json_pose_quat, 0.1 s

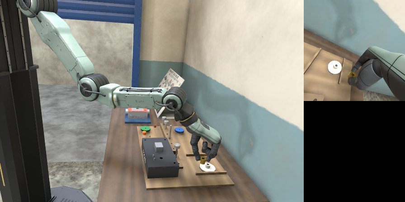R 813 -79 903, 4 0 -100, 100 9 4, 9, tips 19 35 149, 21 72 150, 8 53 78, -14 50 70. Base. Camera 748 -782 1343, -20 92 -32, 97 23 7
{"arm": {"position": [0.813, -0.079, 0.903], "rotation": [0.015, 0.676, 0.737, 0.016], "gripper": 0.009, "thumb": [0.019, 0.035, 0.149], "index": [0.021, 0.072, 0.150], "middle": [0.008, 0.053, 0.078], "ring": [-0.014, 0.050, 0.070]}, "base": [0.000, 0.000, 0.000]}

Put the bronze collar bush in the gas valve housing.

{"arm": {"position": [0.783, -0.055, 0.920], "rotation": [0.010, 0.670, 0.742, 0.016], "gripper": 0.000, "thumb": [0.020, 0.046, 0.146], "index": [0.023, 0.062, 0.147], "middle": [0.008, 0.053, 0.076], "ring": [-0.014, 0.051, 0.068]}}
